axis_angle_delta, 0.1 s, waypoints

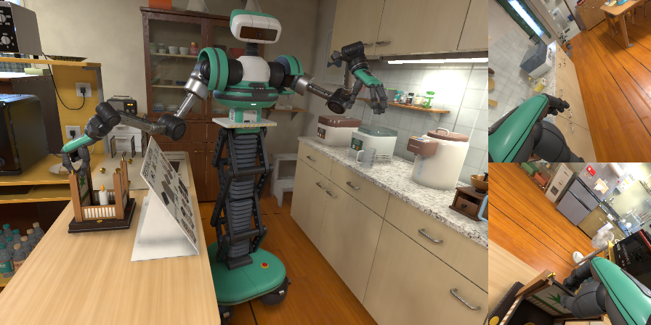R 211 -742 1021, -7 0 -100, -29 -96 2, 2, tips 15 37 125, 25 54 126, 7 54 125, -10 43 56, -22 41 51. L 535 167 1268, 0 0 -100, -100 0 0, 96, tips 15 12 123, 21 -106 124, 4 -106 125, -13 -107 122, -28 -104 102. Base. Camera 1201 -677 1367, -83 46 -32, 47 88 6

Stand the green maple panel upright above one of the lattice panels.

right position: 0.0 0.0 0.0; rotation: -0.76 0.22 0.62 0.9; gripper: 1.3; thumb: 0.0 -0.6 0.0; index: -0.1 0.8 0.0; middle: 0.0 0.6 0.0; ring: 0.0 -0.1 0.1; little: 0.1 -0.1 0.1
left position: 0.0 0.0 0.0; rotation: 0.36 -0.82 0.44 0.1
base: 0.0 0.0 0.0
